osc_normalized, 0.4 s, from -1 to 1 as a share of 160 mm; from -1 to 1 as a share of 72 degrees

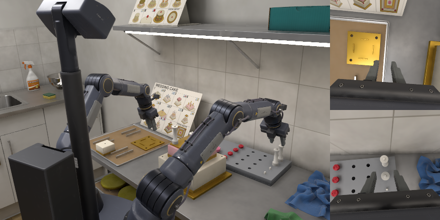R 739 -427 151, 48 -13 -87, -25 -97 0, 42. L 666 196 141, 24 -8 -97, -33 -94 0, 30. Base. Camera -572 -590 749, 82 47 -33, 48 -87 -3

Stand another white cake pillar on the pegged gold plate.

[-0.002, 0.005, -0.103, 0.000, 0.000, 0.000, 0.23, 0.000, 0.000, 0.000, 0.000, 0.000, 0.000, 0.46, 0.000, 0.000, 0.000]
